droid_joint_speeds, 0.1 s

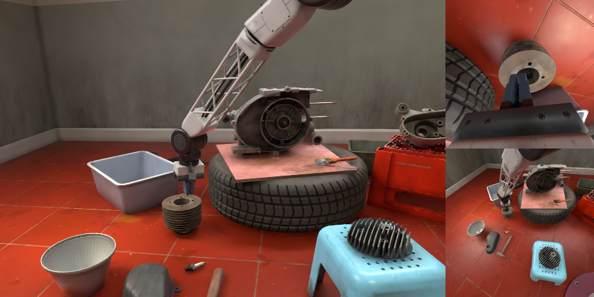R joints -18 84 26 28 0 35 30, 1078 333 173, 11 3 -99, 21 98 5, 4. Camera 65 881 643, 79 -55 -27, -58 -82 -3

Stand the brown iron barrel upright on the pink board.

[0.00, 0.27, -0.21, -0.22, 0.00, 0.16, -0.01, 0.93]
